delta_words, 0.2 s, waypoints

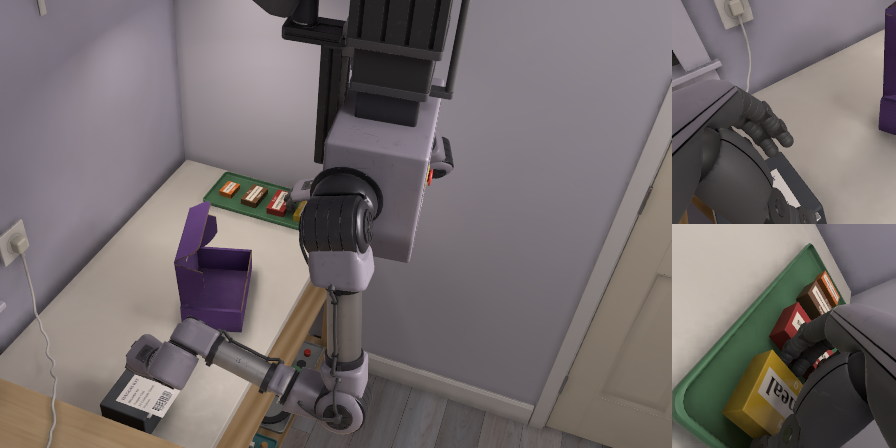R 2 1357 1688, 8 95 30, -96 -1 28, 65, tips 15 7 124, 24 86 125, 5 88 125, -14 87 122, -36 86 110. L -282 1213 976, 11 92 38, 83 12 -54, 56, tips 15 -11 125, 24 -82 126, 5 -82 125, -14 -83 122, -35 -82 110. Base. Camera 1380, 5 64 77, 100 -7 0

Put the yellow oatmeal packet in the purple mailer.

R right 1 down 1 tipaway 0 close 9t500505500i499494500m500495500r500495500l501496500 L right 0 tipaway 0 open 1t500501500i500500500m500500500r500500500l500500500 B500500500
